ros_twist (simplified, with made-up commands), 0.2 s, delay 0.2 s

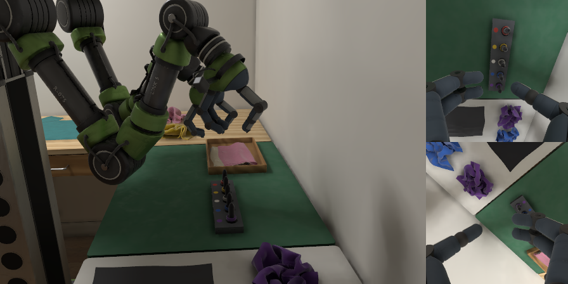R 533 -382 291, 15 0 -99, -81 58 -12, 39, tips 0 -29 129, 12 28 131, -12 28 131. L 497 -137 207, 10 0 -100, 100 0 10, 37, tips 0 28 129, 12 -26 131, -12 -26 131. Base. Camera 465 -1064 509, 3 94 -33, 100 -4 -2

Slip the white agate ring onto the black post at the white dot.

right_twist: {linear: {x: -0.002, y: 0.001, z: -0.001}, angular: {x: 0.00, y: 0.00, z: 0.00}}
right_gripper: {position: 0.061}
right_thumb: {thumb_x: 0.000, thumb_y: -0.063, thumb_z: 0.060}
right_index: {index_x: 0.000, index_y: 0.070, index_z: 0.060}
right_middle: {middle_x: 0.000, middle_y: 0.066, middle_z: 0.060}
left_twist: {linear: {x: -0.007, y: 0.012, z: 0.003}, angular: {x: 0.00, y: 0.00, z: 0.00}}
left_gripper: {position: 0.058}
left_thumb: {thumb_x: 0.000, thumb_y: 0.066, thumb_z: 0.055}
left_index: {index_x: 0.000, index_y: -0.055, index_z: 0.053}
left_middle: {middle_x: 0.000, middle_y: -0.056, middle_z: 0.053}
cmd_vel: {linear: {x: 0.000, y: 0.000}, angular: {z: 0.00}}
